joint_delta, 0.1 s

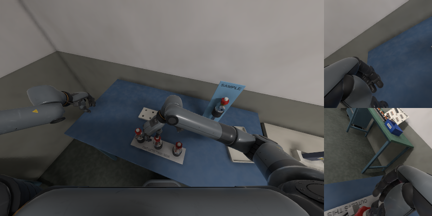R joints 32 36 -54 125 70 -75 -33, 352 45 161, 0 -1 -100, -34 94 -1, 22, tips 17 28 124, 25 66 124, 6 67 125, -13 40 66. L joints 84 111 -117 127 46 -27 60, 497 400 224, 0 0 -100, -100 1 0, 27, tips 17 -25 124, 25 -68 124, 6 -69 124, -13 -40 67. Torso joints 799. Base. Head 0 52. Camera 122 0 697, 62 0 -79, 0 -100 0

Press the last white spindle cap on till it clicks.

R491499496485502511483503t500497500i500500500m500500500r500500499 L501496501496507499496500t500500500i501500500m500500500r500500500 T499 B500500500
